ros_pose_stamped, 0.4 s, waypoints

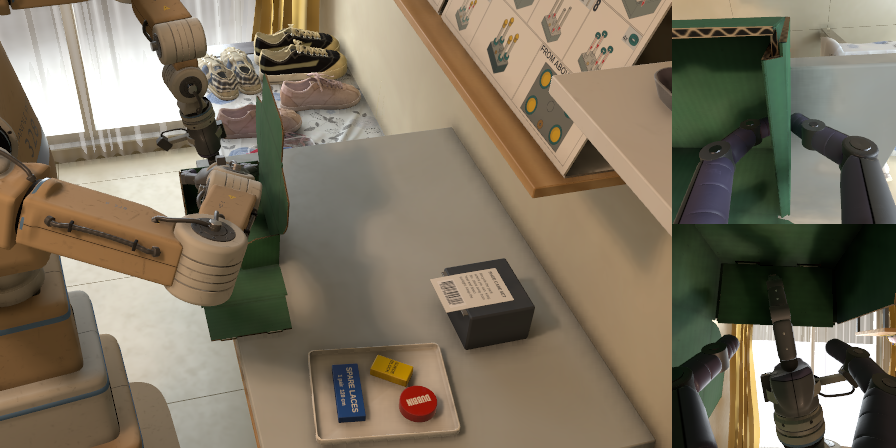R 395 26 957, 12 87 -48, -99 13 0, 76, tips 0 -48 146, 0 45 147. L 415 78 884, 21 -7 -98, 13 99 -4, 2, tips 0 11 144, 0 -8 144. Base. Camera 137 -1188 1873, 29 71 -65, 93 -36 2
right_pose: {position: {x: 0.3954, y: 0.0256, z: 0.9571}, orientation: {x: -0.565, y: 0.647, z: 0.337, w: 0.386}}
right_gripper: {position: 0.0763}
right_thumb: {thumb_x: 0.0000, thumb_y: -0.0478, thumb_z: 0.1463}
right_index: {index_x: 0.0000, index_y: 0.0450, index_z: 0.1468}
left_pose: {position: {x: 0.4151, y: 0.0783, z: 0.8838}, orientation: {x: 0.060, y: 0.992, z: -0.028, w: 0.107}}
left_gripper: {position: 0.0023}
left_thumb: {thumb_x: 0.0000, thumb_y: 0.0108, thumb_z: 0.1442}
left_index: {index_x: 0.0000, index_y: -0.0080, index_z: 0.1445}
base: {forward: 0.0000, left: 0.0000, turn_left: 0.000}

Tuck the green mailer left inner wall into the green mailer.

right_pose: {position: {x: 0.4013, y: 0.0658, z: 0.9466}, orientation: {x: -0.558, y: 0.641, z: 0.346, w: 0.399}}
right_gripper: {position: 0.0755}
right_thumb: {thumb_x: 0.0000, thumb_y: -0.0469, thumb_z: 0.1463}
right_index: {index_x: 0.0000, index_y: 0.0465, index_z: 0.1467}
left_pose: {position: {x: 0.4150, y: 0.0781, z: 0.8842}, orientation: {x: 0.060, y: 0.992, z: -0.028, w: 0.107}}
left_gripper: {position: 0.0000}
left_thumb: {thumb_x: 0.0000, thumb_y: -0.0150, thumb_z: 0.1293}
left_index: {index_x: 0.0000, index_y: 0.0290, index_z: 0.1185}
base: {forward: 0.0000, left: -0.0003, turn_left: 0.000}
